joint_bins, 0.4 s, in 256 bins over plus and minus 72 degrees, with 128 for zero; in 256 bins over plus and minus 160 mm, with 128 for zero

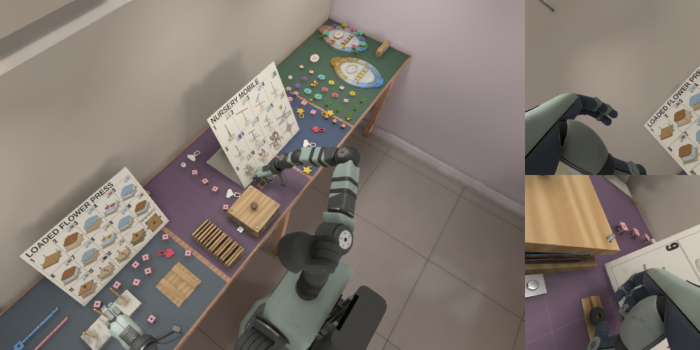R joints 132 66 12 97 12 -12 -88, 486 -396 22, 0 0 -100, 87 50 0, 19, tips 13 17 90, 14 61 91, 5 36 63, -8 33 56. L joints 156 101 83 139 72 15 -55, 421 368 386, 71 0 -71, -71 -1 -71, 63, tips 12 -1 105, 20 -77 105, 5 -77 106, -8 -34 55. Torso joints 672. Base. Camera 31 314 1407, 29 -45 -84, -80 -59 4

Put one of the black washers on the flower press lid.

121 127 130 125 123 128 128 61 128 128 128 128 128 128 128 128 128 128 128 128 128 128 128 128 128 128 128 200 128 128 128 128 128 128 128 128 128 128 128 128 128 128 128 128
